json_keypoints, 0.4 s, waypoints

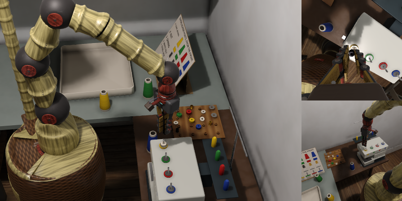R 404 -200 305, 0 1 -100, 23 -97 -1, 14. Base. Camera -168 -1185 1521, 33 65 -69, 89 -46 0
{"arm": {"points": [403.5, -201.9, 424.5, 399.9, -183.7, 304.8, 407.6, -216.6, 304.3]}, "base": [0.0, 0.0, 0.000]}

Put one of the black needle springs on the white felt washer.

{"arm": {"points": [396.1, -211.7, 412.5, 392.0, -195.2, 292.6, 398.9, -226.2, 292.3]}, "base": [0.1, 0.0, 0.000]}
